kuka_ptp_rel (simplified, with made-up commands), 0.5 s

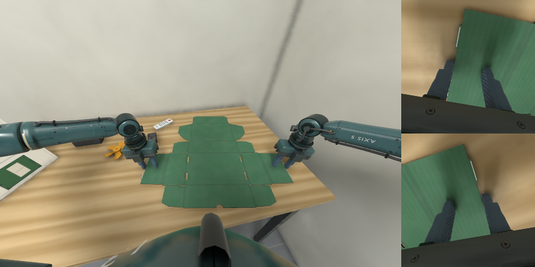R joints 91 57 -108 95 -87 69 -142, 477 -304 15, 2 9 -100, -3 -100 -9, 41. L joints 88 56 -103 107 88 -71 55, 435 237 15, 0 -10 -100, 7 -99 10, 40. Torso joints 315. Base. Head 4 40. Camera 114 5 473, 76 5 -64, 7 -100 0

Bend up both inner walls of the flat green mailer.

R: PTP_REL {A1 0.14, A2 3.37, A3 -0.27, A4 7.85, A5 -2.65, A6 -0.25, A7 3.80}
R: GRIP(39.8)
L: PTP_REL {A1 -0.05, A2 1.50, A3 0.54, A4 -2.68, A5 1.40, A6 -0.95, A7 -8.24}
L: GRIP(39.7)
